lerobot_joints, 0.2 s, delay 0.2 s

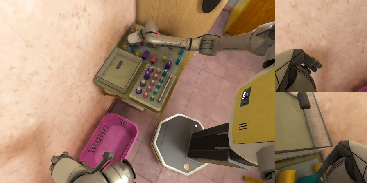R joints 18 30 -16 80 25 -49 -19, 684 -413 71, 16 -30 -94, 88 48 0, 9, tips 15 31 134, 17 65 135, 7 47 78, -11 44 69. L joints 24 50 -10 130 41 -98 41, 580 345 380, 0 0 -100, -100 0 0, 104, tips 9 10 133, 25 -112 135, 6 -113 135, -11 -113 131. Torso joints 910. Base. Camera 426 245 950, 10 -36 -93, -93 -35 3
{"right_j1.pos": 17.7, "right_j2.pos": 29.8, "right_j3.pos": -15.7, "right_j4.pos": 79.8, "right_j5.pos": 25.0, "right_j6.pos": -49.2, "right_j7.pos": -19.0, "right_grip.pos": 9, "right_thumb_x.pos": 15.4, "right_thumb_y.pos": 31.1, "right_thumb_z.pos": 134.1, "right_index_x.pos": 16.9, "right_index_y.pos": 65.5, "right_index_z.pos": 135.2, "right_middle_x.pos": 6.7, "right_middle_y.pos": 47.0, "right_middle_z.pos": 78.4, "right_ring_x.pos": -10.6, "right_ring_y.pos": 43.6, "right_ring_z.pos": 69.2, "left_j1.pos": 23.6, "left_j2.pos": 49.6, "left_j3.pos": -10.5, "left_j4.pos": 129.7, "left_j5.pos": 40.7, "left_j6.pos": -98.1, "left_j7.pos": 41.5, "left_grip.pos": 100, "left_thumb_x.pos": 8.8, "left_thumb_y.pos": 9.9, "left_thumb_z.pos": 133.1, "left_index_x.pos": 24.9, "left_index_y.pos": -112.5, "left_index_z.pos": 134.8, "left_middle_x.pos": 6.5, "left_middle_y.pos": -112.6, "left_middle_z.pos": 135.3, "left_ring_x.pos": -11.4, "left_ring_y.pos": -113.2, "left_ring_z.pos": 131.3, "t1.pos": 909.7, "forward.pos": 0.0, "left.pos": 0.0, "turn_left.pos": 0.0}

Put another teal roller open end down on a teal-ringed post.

{"right_j1.pos": 16.4, "right_j2.pos": 31.3, "right_j3.pos": -14.6, "right_j4.pos": 90.9, "right_j5.pos": 23.3, "right_j6.pos": -58.2, "right_j7.pos": -14.6, "right_grip.pos": 0, "right_thumb_x.pos": 16.2, "right_thumb_y.pos": 44.5, "right_thumb_z.pos": 130.5, "right_index_x.pos": 18.7, "right_index_y.pos": 54.1, "right_index_z.pos": 131.2, "right_middle_x.pos": 7.2, "right_middle_y.pos": 46.9, "right_middle_z.pos": 74.1, "right_ring_x.pos": -10.5, "right_ring_y.pos": 43.6, "right_ring_z.pos": 65.3, "left_j1.pos": 23.5, "left_j2.pos": 49.6, "left_j3.pos": -10.4, "left_j4.pos": 129.7, "left_j5.pos": 40.7, "left_j6.pos": -98.1, "left_j7.pos": 41.5, "left_grip.pos": 100, "left_thumb_x.pos": 8.8, "left_thumb_y.pos": 9.9, "left_thumb_z.pos": 133.1, "left_index_x.pos": 24.9, "left_index_y.pos": -112.5, "left_index_z.pos": 134.8, "left_middle_x.pos": 6.5, "left_middle_y.pos": -112.6, "left_middle_z.pos": 135.3, "left_ring_x.pos": -11.4, "left_ring_y.pos": -113.2, "left_ring_z.pos": 131.3, "t1.pos": 909.7, "forward.pos": 0.1, "left.pos": 0.1, "turn_left.pos": 0.0}
